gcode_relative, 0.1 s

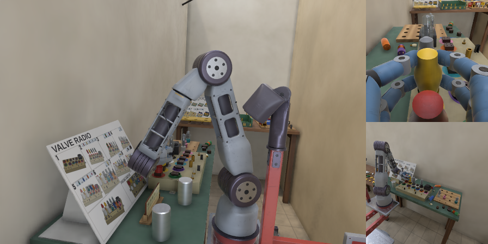R 640 -123 115, 0 -99 -16, -100 0 1, 14, tips 19 -14 145, 18 16 145, -18 22 146, -18 -20 146. Base. Camera 403 829 426, 15 -97 -18, -99 -16 4

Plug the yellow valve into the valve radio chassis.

G91 G1 X0.0 Y0.0 Z0.0 A0.0 B0.0 C0.0 S0.4
